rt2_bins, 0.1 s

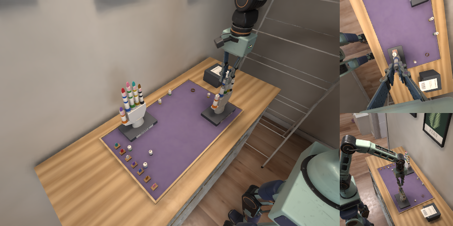R 453 -137 241, 0 0 -100, 100 -5 0, 15. Base. Camera 219 416 658, 47 -47 -75, -71 -71 0

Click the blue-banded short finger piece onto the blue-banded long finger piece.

0 128 128 124 128 128 128 255 128 128 128
